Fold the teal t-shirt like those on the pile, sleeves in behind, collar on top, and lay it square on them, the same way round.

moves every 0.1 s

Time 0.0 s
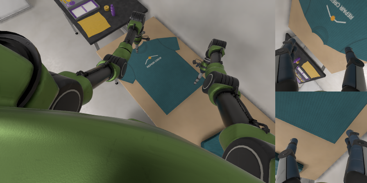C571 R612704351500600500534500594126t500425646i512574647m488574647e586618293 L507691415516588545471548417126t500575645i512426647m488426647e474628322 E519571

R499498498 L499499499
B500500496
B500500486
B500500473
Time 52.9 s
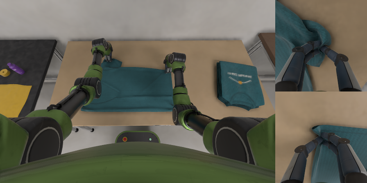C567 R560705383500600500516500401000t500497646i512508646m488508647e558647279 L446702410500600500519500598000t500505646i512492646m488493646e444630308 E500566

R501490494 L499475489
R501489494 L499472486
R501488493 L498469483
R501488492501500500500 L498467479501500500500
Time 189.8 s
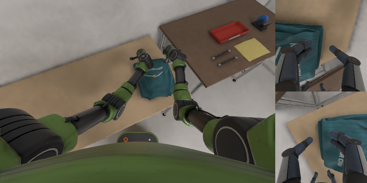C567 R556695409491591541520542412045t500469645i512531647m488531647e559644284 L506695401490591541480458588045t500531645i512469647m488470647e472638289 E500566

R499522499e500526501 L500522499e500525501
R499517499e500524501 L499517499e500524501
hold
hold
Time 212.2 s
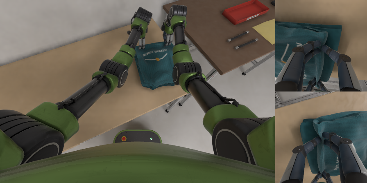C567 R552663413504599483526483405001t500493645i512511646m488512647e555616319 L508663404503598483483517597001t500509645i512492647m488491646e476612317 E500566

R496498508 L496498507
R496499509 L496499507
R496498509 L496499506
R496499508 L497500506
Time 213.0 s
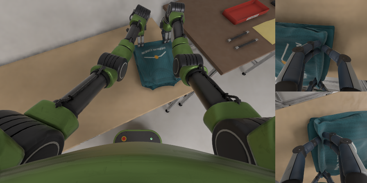C567 R550663418504598483526483405001t500493645i512511646m488512647e554608324 L506663409503598483483518597001t500509645i512492647m488491646e476606321 E500566

hold
hold
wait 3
R499500499t500510496 L499499499t500491496i500509496m500508497
R499500500t500503498i500497498m500496498 Lt500498498i500503498m500502498
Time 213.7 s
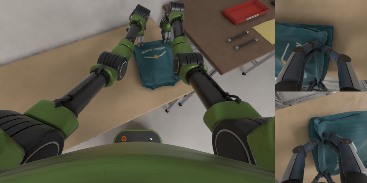C567 R550663419504599483526483405001t500493645i512511646m488512647e554608324 L506663410503598483483517597001t500509645i512492647m488491646e476605321 E500566

R499499501501500500500t500491500i500506500m500505500 L499499500501500500500t500508500i500492500m500492500
R499499501t500484500i500512500m500510500 L498499501t500514501i500486500m500487500
R499499502502500501500t500484500i500512500m500511500 L498499502502500500500t500514501i500485500m500486501
R499499502i500508500 L498499502502500500500i500491500m500492500
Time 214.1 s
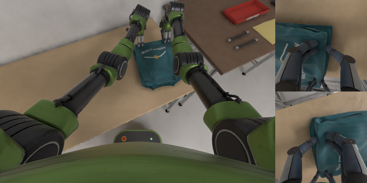C567 R550663420504599484526484405024t500479645i512520646m488520647e554607324 L506663411503599484483517597024t500521645i512480646m488480646e476604321 E500566

R499498502502500501500t500496500i500503500m500503500 L498499502502500500500t500503500
R498498502502500500500 L498499502502500500500m500499500
R498499502502500500500 L498499503502500500500
R498500503502500500500 L498499503502500500500
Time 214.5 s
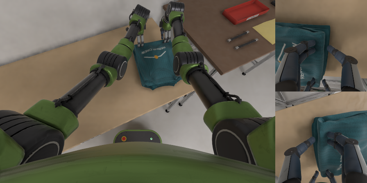C567 R549663421503599486526486404031t500475645i512523646m488523647e554607325 L505663412503599486483514597031t500525645i512477646m488477646e476604321 E500566

R498500503502500500500 L498500503502500500500
R499500503502500501500 L498500503502500501500
R499500503503500501500 L498501502502500501500
R499500502 L498501502502500500500
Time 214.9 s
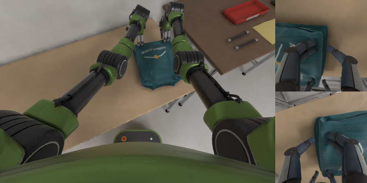C567 R549664423503599489526489404031t500475645i512523646m488523647e554606325 L505664414502599488483512598031t500525645i512477646m488477647e476603322 E500566

R498501501 L499501501502500500500
R498501501501500500500 L498501501502500500500
R499502500 L499502500i500501500
R499503500501500500500 L499502500m500501500
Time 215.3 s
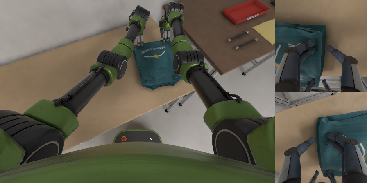C567 R549664424502599490526490404031t500475645i512524646m488523647e554606325 L505664415502599490483510598031t500525645i512476646m488476647e476604322 E500566

L499502500501500500500
R499502499502500500500
R500501499i500498501 Lm500502500
R500500499 L498500499501500500500
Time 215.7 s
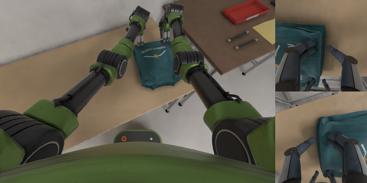C567 R549665424502600492526491404032t500475645i512524647m488524647e554606325 L505665415502600491483510598031t500525645i512476647m488476647e476603322 E500566

R500498499501500501500 L498499498502500500500i500502500
R500497498m500499500 L499498498
R500496498 L499496498m500503499
R500494498501500500500i500498499 L499494498501500501500i500502500
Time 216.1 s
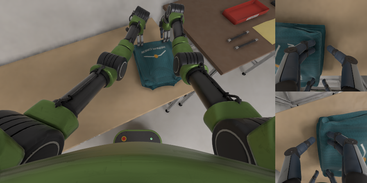C567 R549664424501600492526492404031t500475645i512523647m488523647e554607324 L505664415502600492483508598031t500525645i512477647m488477647e475605321 E500566

R500492497502500500500i500498499m500499500 L499491497502500501500
R500488496503500500500i500498499 L500488496
R500483495503500501500 L500483495503500500500i500499500m500499500
R501478494503500501500i500500499 L500478494504500500500i500499500
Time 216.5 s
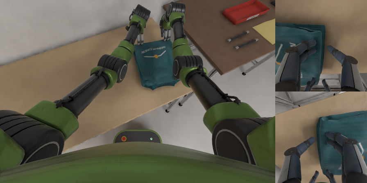C567 R549661423501600495526495404030t500475645i512522647m488523647e554611322 L505661414501600494483506598029t500525645i512478647m488478646e475608319 E500566

R501476494503500501500i500501500 L499477493504500501500
R502476494503500501500 L499477493503500501500
R501480495503500501500 L499481494502500501500
R501485496 L499485496502500500500
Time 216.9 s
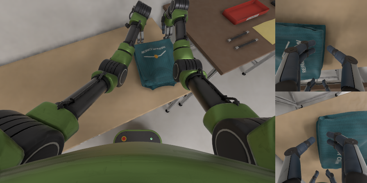C567 R550653422500600499526499403030t500475645i512522646m488523647e555614320 L505653413500600499483501598030t500524645i512477647m488477646e475612317 E500566

L499491497
R500495498501500500500
hold
hold
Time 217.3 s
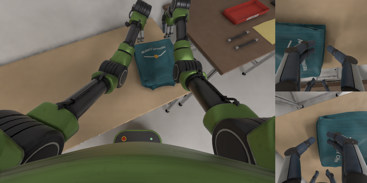C567 R550651422500600500526500403030t500475645i512522646m488523647e555615320 L505651412501600500483500598030t500524645i512477647m488477646e475613316 E500566

hold
hold
R499497499 L499496499
R499492499e500489503 L499491499e501490502
R500485499e500482502 L499485499e501483502
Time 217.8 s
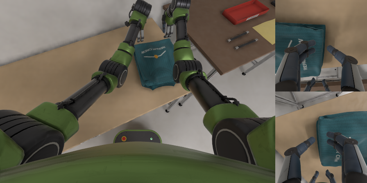C567 R550651422500600500526500403030t500475645i512522646m488523647e555615320 L505650412501600500483501598030t500524645i512477647m488477646e475613316 E500566

R500479499e500475502 L500479499e500476502
R500474498e500472502 L500474498e501473502
R499469498e500470503 L500469498e501471502
R499467498e500469503 L499467499e501470503
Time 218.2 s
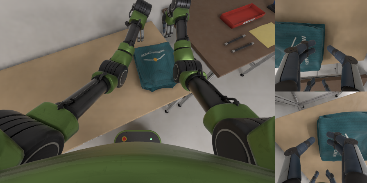C567 R550650422500600500526500403030t500475645i512522646m488523647e555616320 L505650412501600500483500598030t500524645i512477647m488477646e475613316 E500566

R499469499e500469503 L499470499e500470502
R499472499e500470503 L499472499e500471502
R499473499e500471503 L499473498e500472502
R500474498e500472502 L499474498e500472502
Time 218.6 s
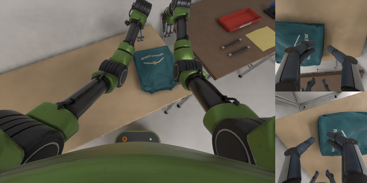C567 R550649422500600500526500403030t500475645i512522646m488523647e555615320 L505649412501600500482500598030t500524645i512477647m488477646e475613317 E500566

R500473498e500471502 L499474498e500471502
R500472498e500470502 L499473499e500470502
R499472499e500469503 L499472499e500470502
R499473499e500470503 L499473499e500471502
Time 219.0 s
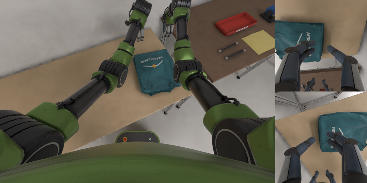C567 R550649422500600500526500403030t500475645i512522646m488523647e555615320 L505649412501600500483500598030t500524645i512477647m488477646e475613317 E500566

R499473499e500471503 L499474498e500472502
R499473498e500471502 L499474498e500472502
R499473498e500471502 L499473498e500471502
R499472498e500470502 L499472499e501470502
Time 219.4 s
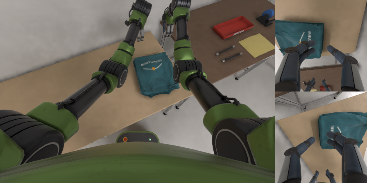C567 R550649422500600500526500403030t500475645i512522646m488523647e555615320 L505649412501600500483500598030t500524645i512477647m488477646e475613316 E500566

R499474498e500470502 L499473499e500470502
R500473499e500469503 L499473499e500470502
R500473499e500469503 L499472498e501470502
R500472499e500469503 L499472498e501470502
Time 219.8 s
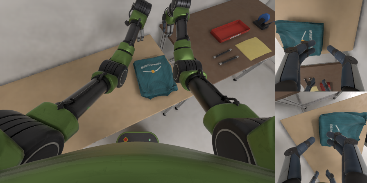C567 R550649422500600500526500403030t500475645i512522646m488523647e555615320 L505649412501600500482500598030t500524645i512477647m488477646e475613316 E500566

R499474498e500470502 L499474498e500471502
R499478498e500472501 L499479498e500472501
R499485498e500478501 L499486498e500479501
L499492499
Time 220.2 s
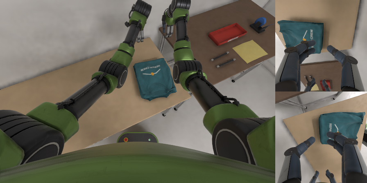C567 R550651422500600500526500403030t500475645i512522646m488523647e555615320 L505651412500600500483501598030t500524645i512477647m488477646e475613316 E500566

hold
R499498499
hold
hold
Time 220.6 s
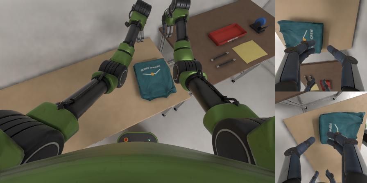C567 R550651422500600500526500403030t500475645i512522646m488523647e555615319 L505651412501600499482501598030t500524645i512477647m488477646e475612316 E500566

hold
R502498494t500497500i500504500m500504500 L497499493501500500500t500503500i500496500m500496501
R505499490501500500500t500488500i500513500m500513500 L494499489t500512500i500488500m500488501
R509499485502500500500t500480500i500520500m500520500 L489500482502500501500t500519500i500480500m500480500
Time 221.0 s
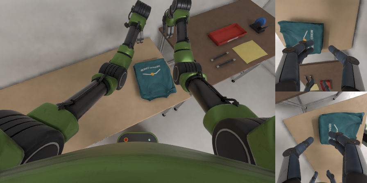C567 R551651420500600501526501403045t500468645i512530647m488530647e556616318 L504651410501600500482500598045t500532646i512470647m488470647e475615315 E500566

R512500480503501501500t500476500i500525500m500525500 L485499477503500501500t500524500i500475500m500475500
R516500475503501501500t500474500i500527500m500527500 L481500470504499501500t500526500i500473500m500473500
R519500471504501501500t500475500i500523500m500527500 L478501465504499501500t500524500i500475500m500473500
R522500467504500501500t500477500i500520500m500523499 L475501461504499501500t500523499i500477499m500477499
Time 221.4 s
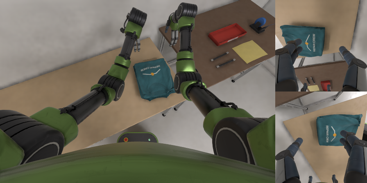C567 R557651412498600506525506403110t500436646i512561647m488564648e558625311 L497652401499600505482495598109t500563646i512438648m488437648e471626306 E500566

R524501464505500501500 L473502458505499501500t500515500
R524502463505500501500i500510499m500507499 L472502456505499502500t500508499i500492499m500493499
R525502463505501501500 L472502455505499502500t500503500
R525501463504501501500 L471501455504499502500
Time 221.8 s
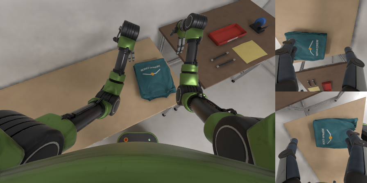C567 R565652400497599512525512404126t500425646i512574646m488574646e562635300 L487652386498599512481488597126t500575646i512426646m488426646e465638293 E500566

R525501463504501501500 L471502456505499501500
R525501463505501501500 L471502456505499501500
R525501463505501502500 L471502455505499502500
R525501462505501502500 L472502455505499502500
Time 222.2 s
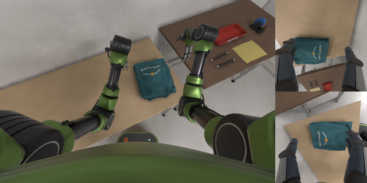C567 R574653387496598518523519405126t500425646i512574646m488574646e565643288 L477653372496598519480481596126t500575646i512426646m488426646e458647278 E500566

R526501462505501501500 L472502455505499502500
R526502462505500501500 L472502456505499501500
R525502463505500501500 L472501456504499501500
R523502465504500501500 L473502458504499501500
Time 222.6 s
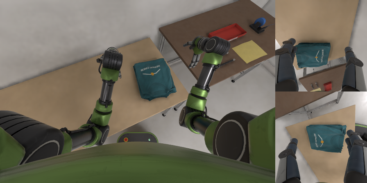C567 R583654375494597525522525406126t500425646i512574646m488574646e566648276 L468654357495597525479475594126t500575646i512426646m488426646e451653261 E500566

R522501468504501501500 L475502461504499501500
R519501472503501501500 L478502466504500501500
R516501476503501501500 L481501471503500501500
R512501481 L485501478503500501500
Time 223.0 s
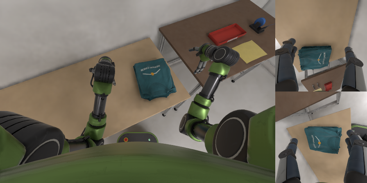C567 R590654366493595529521530407126t500425646i512574646m488574646e567651267 L460654346494595529479470593126t500575646i512426646m488426646e446654246 E500566

R509500486502500500500 L489500484502499501500
R505500491 L494500490
hold
L499500498
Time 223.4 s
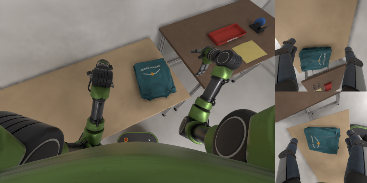C567 R592654363493595530521531407126t500425646i512574646m488574646e566652264 L458654343493595531479469592126t500575646i512426646m488426646e444654241 E500566

hold
hold
hold
hold
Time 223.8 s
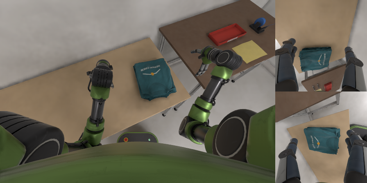C567 R592654363493595530521531407126t500425646i512574646m488574646e566652264 L458655343493595530479469593126t500575646i512426646m488426646e444654240 E500566

hold
hold
hold
hold
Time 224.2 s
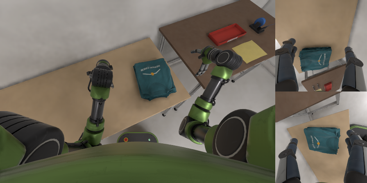C567 R592654363493595530521531407126t500425646i512574646m488574646e566652264 L458655343493595530479469593126t500575646i512426646m488426646e444654241 E500566

done
